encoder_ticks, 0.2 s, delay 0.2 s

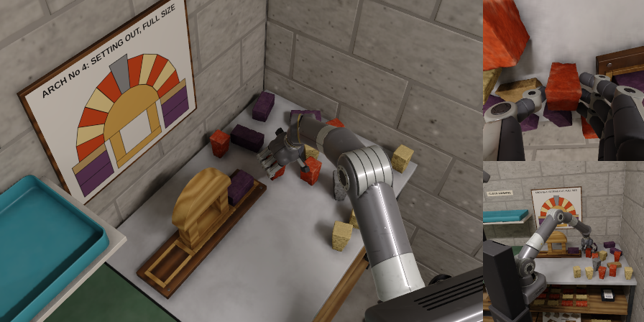R joints 5 50 -3 78 8 38 -131, 817 -55 80, 38 8 -92, -20 98 1, 49, tips 0 -38 176, 30 35 178, 0 35 178, -30 35 178. Torso joints 735. Base. Camera -118 476 1376, 59 -25 -77, -40 -92 -1
2100,2612,2009,2932,2144,2475,560,49,0,-38,176,30,35,178,0,35,178,-30,35,178,735,0,0,2048

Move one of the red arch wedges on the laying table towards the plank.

2101,2612,2010,2931,2143,2477,560,32,0,-17,170,30,26,176,0,25,176,-30,25,176,735,0,0,2048
